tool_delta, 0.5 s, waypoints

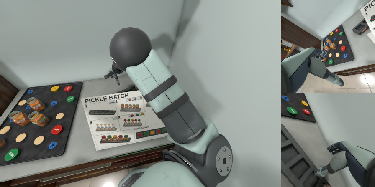R -161 462 522, 0 100 0, -57 0 82, 73, tips 12 -4 105, 17 82 105, 4 82 106, -11 82 102. L -382 318 33, 0 100 0, 62 0 -78, 81, tips 13 10 103, 18 -89 104, 3 -89 105, -11 -90 102. Base. Head -39 49. Camera 638, 0 75 66, 100 0 0

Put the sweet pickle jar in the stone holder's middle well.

R628510501500500499500t500501500i500500500m500501500r500500500 L501500500 B500500500 E500500
